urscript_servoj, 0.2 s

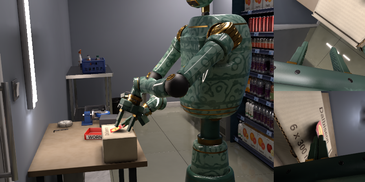R joints 37 25 -91 101 4 -96 37, 433 -79 950, 86 -3 -51, 51 -3 86, 0. L joints 56 22 -85 99 61 -106 37, 459 81 986, 45 11 -88, -85 -23 -47, 55. Torso joints 498. Base. Camera 651 1542 1417, -17 -97 -18, -98 18 -4
servoj([0.6498, 0.4292, -1.5921, 1.7602, 0.0687, -1.6686, 0.6510]) # right
rq_move(254) # right
servoj([0.9721, 0.3786, -1.4865, 1.7242, 1.0663, -1.8429, 0.6407]) # left
rq_move(128) # left
set_torso([0.498])
set_base([0.000, 0.000, 0.0000])

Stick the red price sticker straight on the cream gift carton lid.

servoj([0.6434, 0.4255, -1.5997, 1.7423, 0.0543, -1.6569, 0.6602]) # right
rq_move(233) # right
servoj([0.9712, 0.3784, -1.4872, 1.7223, 1.0641, -1.8401, 0.6396]) # left
set_torso([0.499])
set_base([0.000, 0.000, -0.0002])
